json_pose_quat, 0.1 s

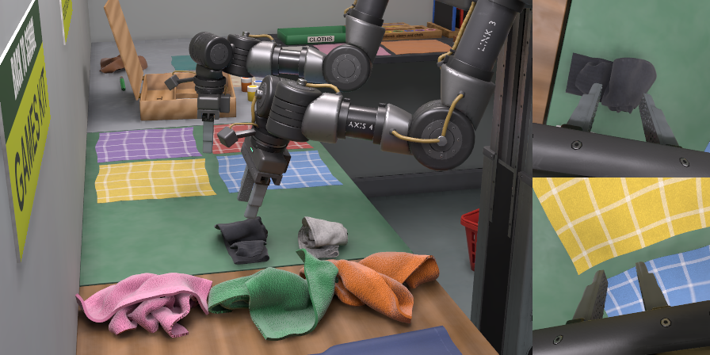R 491 -313 887, 6 -1 -100, -17 -99 0, 36. L 469 52 888, 27 -17 -95, 5 -98 19, 47. Base. Camera 705 1404 1437, -18 -92 -34, -98 20 -1
{"right": {"position": [0.491, -0.313, 0.887], "rotation": [0.003, 0.996, -0.085, 0.032], "gripper": 0.036}, "left": {"position": [0.469, 0.052, 0.888], "rotation": [0.092, 0.986, 0.037, 0.136], "gripper": 0.047}, "base": [0.000, 0.000, 0.000]}

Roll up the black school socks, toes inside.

{"left": {"position": [0.470, 0.046, 0.890], "rotation": [0.041, 0.990, 0.028, 0.135], "gripper": 0.049}, "base": [0.000, 0.000, -0.001]}
